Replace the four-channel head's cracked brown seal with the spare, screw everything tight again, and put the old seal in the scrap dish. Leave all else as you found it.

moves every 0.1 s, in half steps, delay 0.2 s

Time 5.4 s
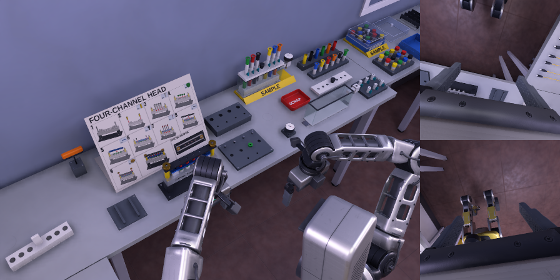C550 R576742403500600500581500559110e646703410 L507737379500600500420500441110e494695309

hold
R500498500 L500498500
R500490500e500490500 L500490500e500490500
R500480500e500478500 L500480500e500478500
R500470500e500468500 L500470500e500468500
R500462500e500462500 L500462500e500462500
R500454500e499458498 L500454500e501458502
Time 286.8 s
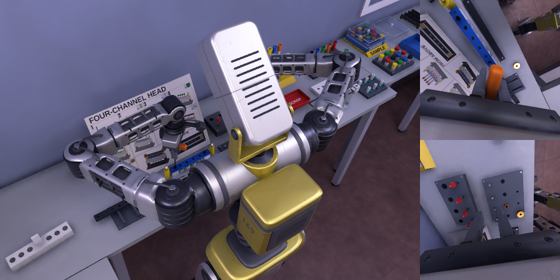C550 R547764510500600500557500418026e616695492 L481757448500600500485500401015e425706403

hold
hold
L501502498500550500500
L499502497500598500500
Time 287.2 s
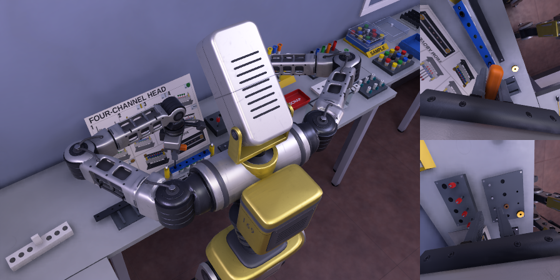C550 R547764510500600500557500418026e616695492 L481759448500600500489500401015e425708403

L499502497500616500500e497488498
L498502496500616500500
L498502496500616500500
L497502498500616500500
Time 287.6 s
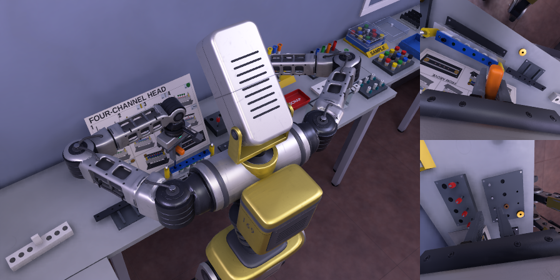C550 R547764510500600500557500418026e616695492 L481759448500600500428500431015e425706403

L496502499500616500500
L496502499500616500500e498486499
L496502499500618500500
L494502501500618500500
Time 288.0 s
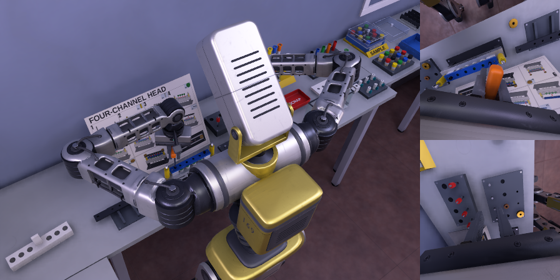C550 R547764510500600500557500418026e616695492 L480759447500600500402500522015e424704402

L496502502500616500500
L496502502500616500500
L498502503500616500500
L498502503500616500500e502488504
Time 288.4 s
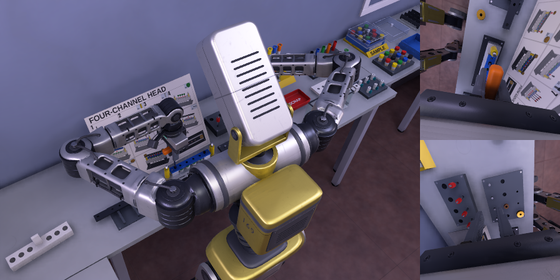C550 R547764510500600500557500418026e616695492 L479759448500600500446500584015e423703402

L499502504500616500500
L499502504500616500500
L499502504500618500500
L501502503502618501500
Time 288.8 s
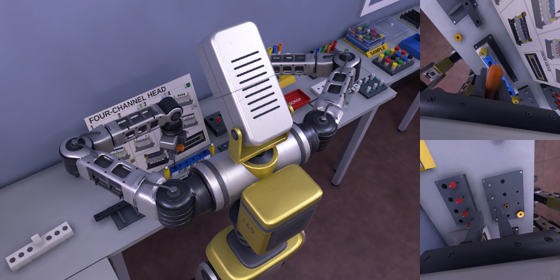C550 R547764510500600500557500418026e616695492 L479759449500600500541500591015e424701402

L502502504502616501500e501494503
L502502504500616500500
L503502502500616500500
L503502502502616501500
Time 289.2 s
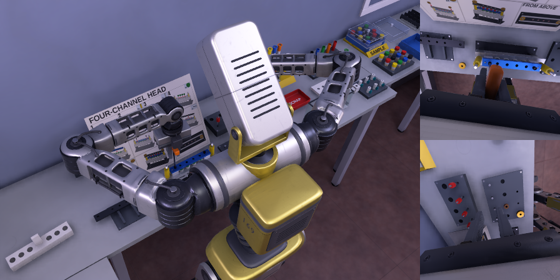C550 R547764510500600500557500418026e616695492 L480759449500600500593500536015e424701403

L504502501500616500500e501494503
L503500499500610500500
L502494501500568500500
L500488500500516500500
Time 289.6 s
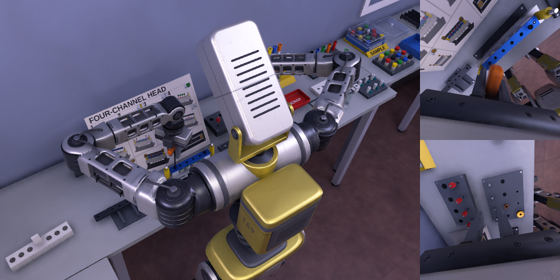C550 R547764510500600500557500418026e615695492 L480759449500600500587500451015e425700404

L499488502502454501500
L497496501502406501500e500496500
L496500499500388500500
L496500499500384500500
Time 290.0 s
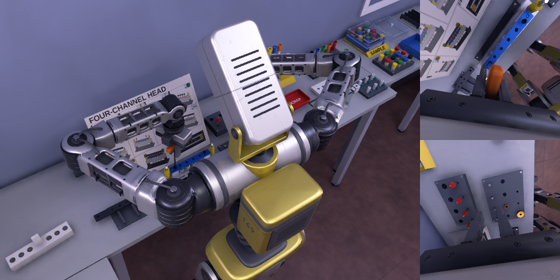C550 R547764510500600500557500418026e615695492 L480757449500600500594500467015e425699404

L496498499500384500500
L497500498500384500500e498500496
L498500496500384500500
L498500496500384500500
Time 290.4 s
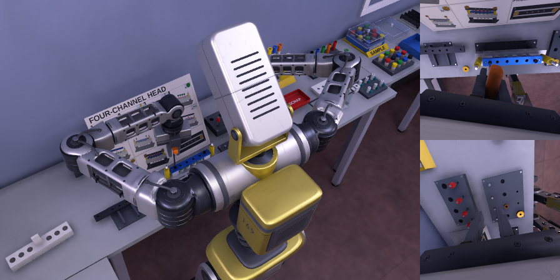C550 R547764510500600500557500418026e616695492 L479757449500600500591500542015e424700403

L498500496500384500500
L501500496500384500500e498502496
L501500496500384500500
L501500496500382500500
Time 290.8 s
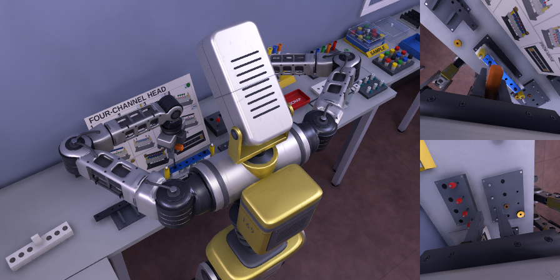C550 R547764510500600500557500418026e616695492 L479757448500600500526500597015e424701402

L502500497500382500500e500502500
L504500498500384500500
L504500498500384500500
L504500498500384500500
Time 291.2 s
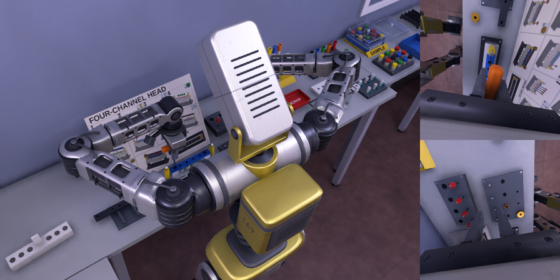C550 R547764510500600500557500418026e615695492 L479757448500600500441500581015e423701402

L506500499500384500500e502502504
L506500502500384500500
L503500502500384500500
L503500502500384500500e502504504
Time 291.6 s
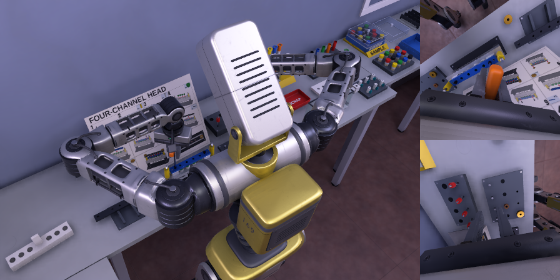C550 R547764510500600500557500418026e615695492 L480757447500600500400500506015e424702402

L503500502500384500500
L502500504500382500500
L501500506500382500500e502502504
L499500504500392500500
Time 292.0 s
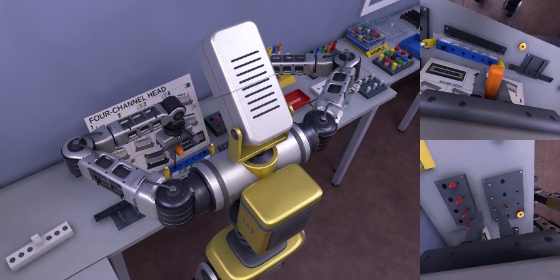C550 R547764510500600500557500418026e615695492 L481757448500600500441500419015e425704403

L501506503500434500500
L500512500500476500500
L500510500
L500504500
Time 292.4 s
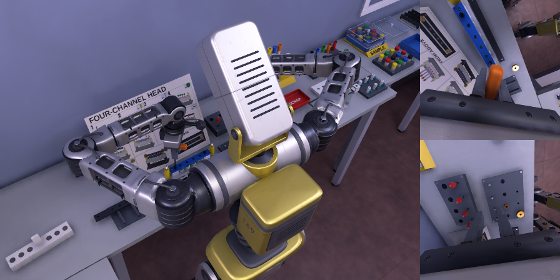C550 R547764510500600500557500418026e616695492 L481758449500600499489499401015e425704404

hold
hold
L501502498501550498500
L499502497501598498500
L499502497500616500500e498490499
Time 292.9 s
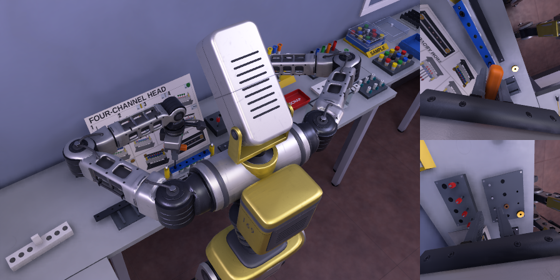C550 R547764510500600500557500418026e616695492 L481759448500600499485499401015e425705404

L498502496500618500500
L498502496500618500500
L497502498500616500500
L497502498500616500500e496490495
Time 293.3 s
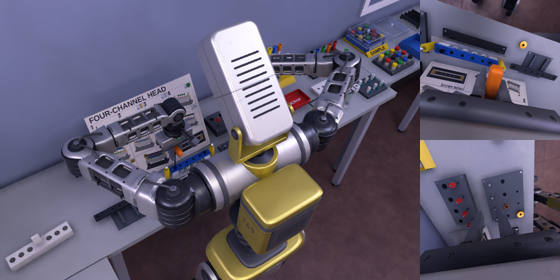C550 R547764510500600500557500418026e616695492 L481759447500600500409500458015e424703403

L496502499500616500500
L496502499500618500500
L496502502500618500500
L496502502500616500500
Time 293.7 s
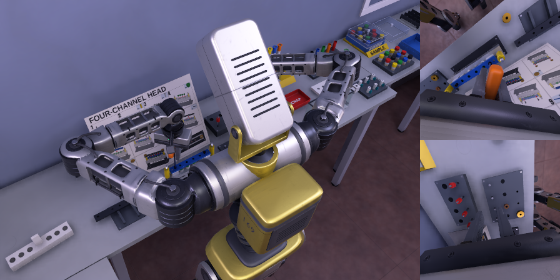C550 R547764510500600500557500418026e615694492 L480759447500600500406500533015e424702402

L496502502500616500500
L498502503500616500500e502492504
L498502503500616500500
L499502504500616500500
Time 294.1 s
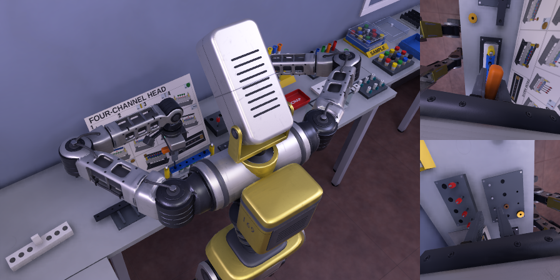C550 R547764510500600500557500418026e615695492 L479759448500600500477500597015e423701402

L499502504500616500500
L499502504500616500500e501490503
L501502506500616500500
L502502504502618501500
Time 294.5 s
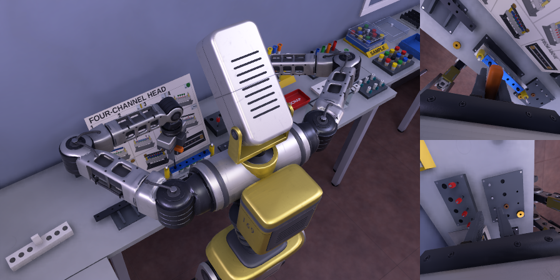C550 R547764510500600500557500418026e616695492 L479759449500600500560500580015e424700403

L503502502502618501500
L503502502500616500500
L503502502500616500500e501492503
L503502502500616500500
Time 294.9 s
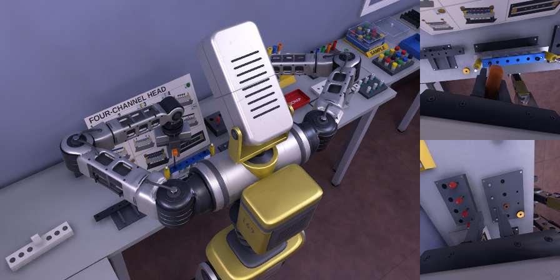C550 R547764510500600500557500418026e616695492 L480759449500600500599500514015e424699403

L503500499500608500500
L502494501500568500500
L500488500500516500500
L497488501502454501500
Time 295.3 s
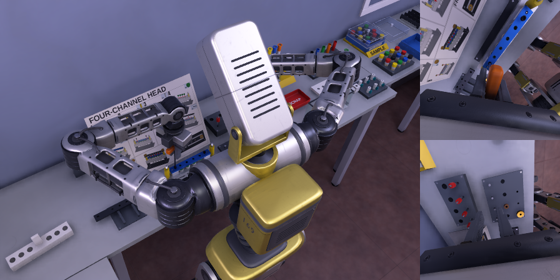C550 R547764510500600500557500418026e616695492 L481759449500600500579500438015e425698404

L497496501502406501500
L497500501500388500500e497496498
L496500499500384500500
L496500499500384500500
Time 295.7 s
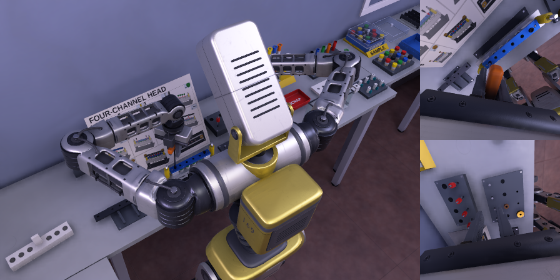C550 R547764510500600500557500418026e616695492 L480758449500600500597500477015e425698404

L497500498500384500500
L497500498500384500500
L498500496500384500500e498498496
L499500494500384500500
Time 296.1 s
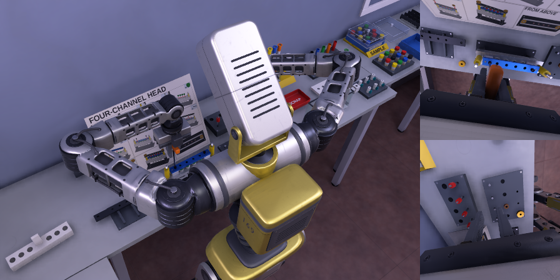C550 R547764510500600500557500418026e616695492 L479758449500600500580500561015e424698403

L501500496500384500500
L501500496500382500500
L501500496500382500500e502498501
L502500497500384500500
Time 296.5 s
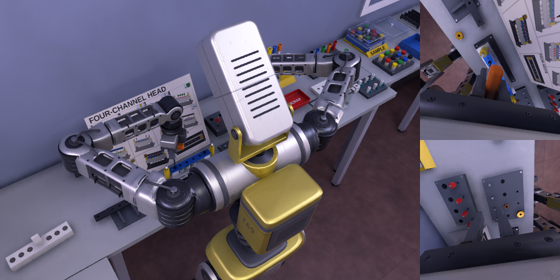C550 R547764510500600500557500418026e616695492 L479758448500600500504500600015e423699402

L504498498500384500500
L504498498500384500500
L504500498500384500500
L506502499500384500500e502500504
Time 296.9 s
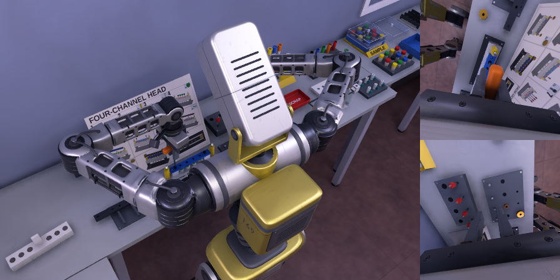C550 R547764510500600500557500418026e616695492 L480757447500600500425500566015e423699402

L504500501500384500500
L503500502500384500500
L503500502500384500500
L503500502500382500500e502502504
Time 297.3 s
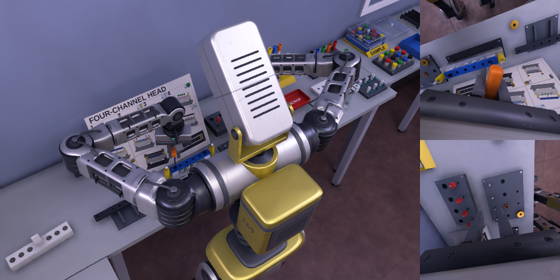C550 R547764510500600500557500418026e616695492 L480758447500600500401500484015e424700403

L502500504500382500500
L502500504500384500500
L501500506500392500500
L499506504500432500500
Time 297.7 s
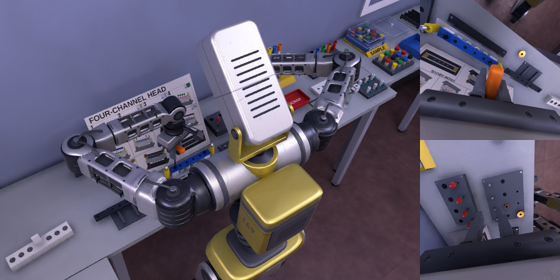C550 R547764510500600500557500418026e615695492 L481758448500600500451499413015e424701404

L500512500
L501510498
L500504500503500499500e500492500
Le498494496
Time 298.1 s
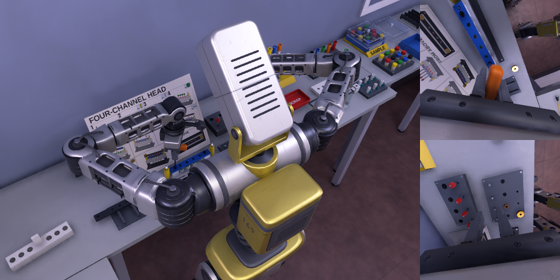C550 R547764510500600500557500418026e615695492 L481759448500600499489499401015e425703404

hold
hold
L500502500500546500500
L499502497500592500500
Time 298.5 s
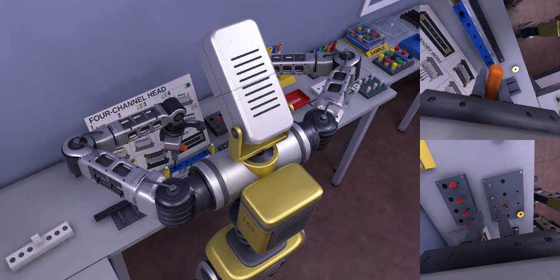C550 R547764510500600500557500418026e615694492 L481759448500600500489500401015e425702404

L499502497500608500500
L498502496500608500500
L497502498500610500500e498488499
L497502498500610500500
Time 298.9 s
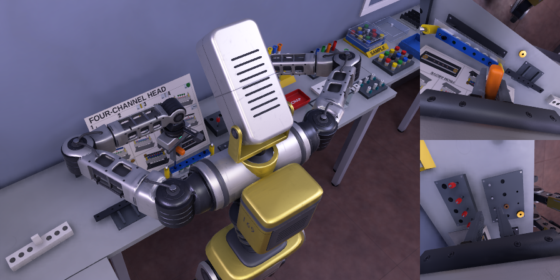C550 R547764510500600500557500418026e615694492 L481759448500600500425500434015e424702403

L497502498500610500500
L496502499500610500500
L496502499500608500500
L497502501500608500500e500490500
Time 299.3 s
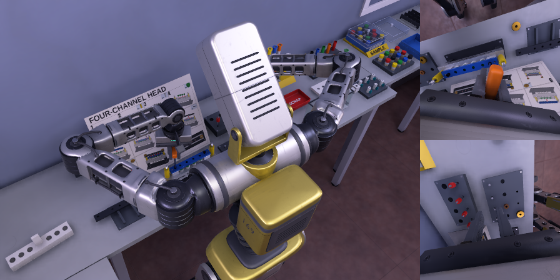C550 R547764510500600500557500418026e616695492 L480759447500600500400500500015e424701403

L496502502500610500500
L496502502500610500500
L496502502500608500500
L498502503500608500500
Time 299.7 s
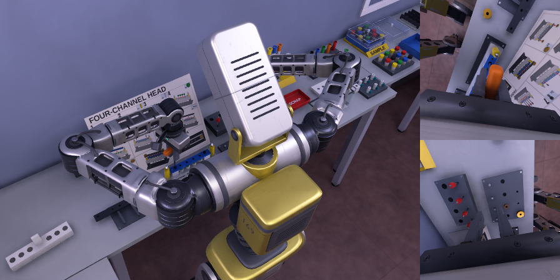C550 R547764510500600500557500418026e616695492 L479759447500600500433500574015e424699402

L498502503500608500500e502490504
L498502503500608500500
L499502504500608500500
L499502504500608500500
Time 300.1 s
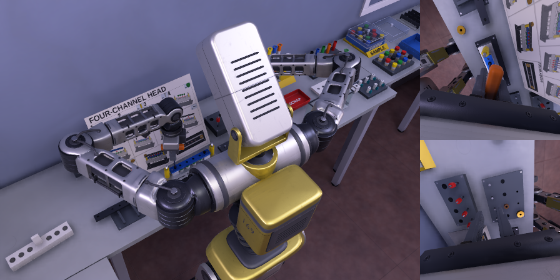C550 R547764510500600500557500418026e616695492 L479759448500600500508500600015e424699402

L501502503502608501500
L502502504502608501500e502494504
L502502504500608500500
L502502504500600500500
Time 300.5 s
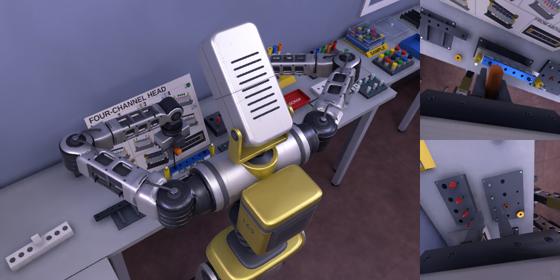C550 R547764510500600500557500418026e616695492 L479759449500600500584500553015e424698403

L502502501500562500500
L500502500500522500500
hold
hold
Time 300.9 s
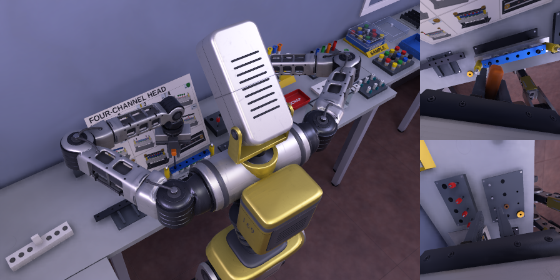C550 R547764510500600500557500418026e615695492 L480759449500600500600500508015e424698404

L499502502500500500500
hold
hold
L500500500502492501500
L498498499502484501500
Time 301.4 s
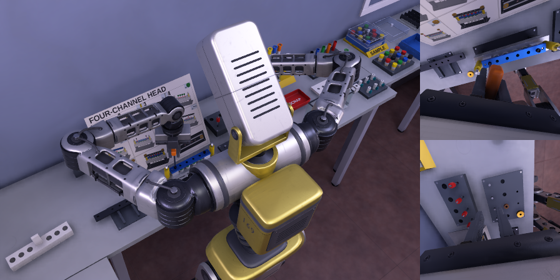C550 R547764510500600500557500418026e616695492 L480759449500600499600500507015e424698404

L497490501
L499482502500496500500
L500478500
L503474499500496500500
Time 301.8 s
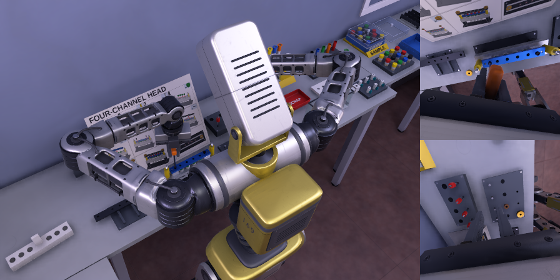C550 R547764510500600500557500418026e616695492 L479757449500600500599500514015e424697404

L503470502500484500500
L507468504500466500500e504476505
L513480509500434500500
L520492513500408500500
